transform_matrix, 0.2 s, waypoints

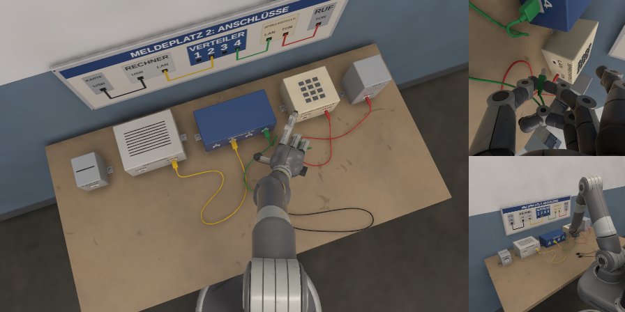R 498 -437 916, 38 -72 -58, 43 -42 80, 6, tips 0 -26 181, 30 91 176, 0 2 171, -30 -25 119. Base. Camera 346 -74 2025, 20 -14 -97, -56 -83 1
matrix: 0.819 0.430 0.379 0.498 0.553 -0.417 -0.721 -0.437 -0.152 0.801 -0.580 0.916; gripper: 0.006; thumb: 0.000 -0.026 0.181; index: 0.030 0.091 0.176; middle: 0.000 0.002 0.171; ring: -0.030 -0.025 0.119
base: 0.000 0.000 0.000

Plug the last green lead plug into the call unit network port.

matrix: 0.879 0.308 0.363 0.494 0.464 -0.381 -0.800 -0.466 -0.108 0.872 -0.478 0.911; gripper: 0.000; thumb: 0.000 -0.015 0.178; middle: 0.000 -0.010 0.163; ring: -0.030 -0.025 0.120
